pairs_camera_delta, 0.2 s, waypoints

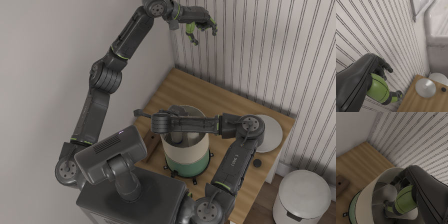R 25 46 1670, 9 50 86, 42 -80 42, 23, tips 14 21 124, 16 73 126, 6 45 63, -10 41 56, -22 41 51. L 121 -247 1434, 33 59 74, -89 46 3, 33, tips 15 -14 124, 15 -80 126, 6 -43 74, -10 -40 66, -21 -39 60. Base. Camera 1771, -10 -50 -86

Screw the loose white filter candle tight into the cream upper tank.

R: position x=+0 y=+0 z=+0 rotation rx=+2.2 ry=+12.9 rz=+21.3 grip=-15 thumb thumb_x=+4 thumb_y=+23 thumb_z=-6 index index_x=+2 index_y=-23 index_z=-6 middle middle_x=+0 middle_y=+0 middle_z=+0 ring ring_x=-1 ring_y=+1 ring_z=-1 little little_x=+0 little_y=+0 little_z=+0 | L: position x=+0 y=+0 z=-1 rotation rx=+0.2 ry=-0.1 rz=+0.3 grip=-1 thumb thumb_x=+0 thumb_y=+0 thumb_z=+0 index index_x=+0 index_y=+0 index_z=+0 middle middle_x=+0 middle_y=+0 middle_z=-2 ring ring_x=+0 ring_y=+0 ring_z=-1 little little_x=+0 little_y=+0 little_z=+0 | base forward=+0 left=+0 turn_left=+0.0
